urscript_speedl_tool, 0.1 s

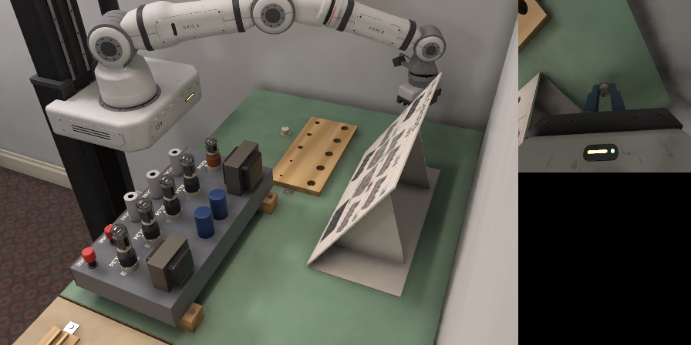R 370 739 1104, 0 100 0, 83 0 56, 19. Base. Camera 795, -3 62 78, 100 6 0

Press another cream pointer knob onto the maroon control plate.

speedl(in_tool([0.000, 0.000, 0.000, 0.00, 0.00, 0.00]), a=5)
rq_move(255)
set_base([-0.079, 0.000, 0.00])
